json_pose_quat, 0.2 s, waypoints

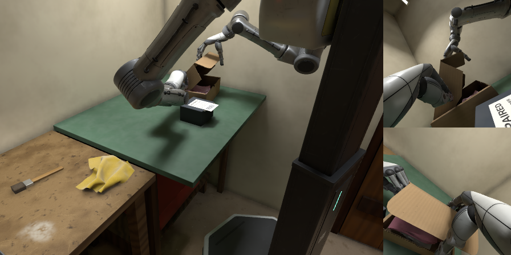R 591 -183 1003, 8 3 -100, 91 41 8, 104, tips 9 -10 133, 25 113 135, 6 113 135, -11 113 131. L 575 -15 921, 41 -71 -57, -29 49 -82, 0, tips 18 -45 134, 18 -55 135, 7 -48 70, -11 -46 62. Base. Camera -305 725 1350, 65 -58 -50, -65 -76 3
{"right": {"position": [0.591, -0.183, 1.003], "rotation": [0.023, 0.543, 0.839, 0.035], "gripper": 0.104, "thumb": [0.009, -0.010, 0.133], "index": [0.025, 0.113, 0.135], "middle": [0.006, 0.113, 0.135], "ring": [-0.011, 0.113, 0.131]}, "left": {"position": [0.575, -0.015, 0.921], "rotation": [0.120, -0.232, 0.856, -0.446], "gripper": 0.000, "thumb": [0.018, -0.045, 0.134], "index": [0.018, -0.055, 0.135], "middle": [0.007, -0.048, 0.070], "ring": [-0.011, -0.046, 0.062]}, "base": [0.000, 0.000, 0.000]}

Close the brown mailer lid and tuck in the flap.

{"right": {"position": [0.587, -0.185, 0.997], "rotation": [0.016, 0.543, 0.839, 0.030], "gripper": 0.103, "thumb": [0.009, -0.009, 0.133], "index": [0.024, 0.112, 0.135], "middle": [0.006, 0.112, 0.135]}, "left": {"position": [0.574, -0.016, 0.919], "thumb": [0.022, -0.076, 0.120], "index": [0.024, -0.025, 0.120], "middle": [0.007, -0.047, 0.069]}}
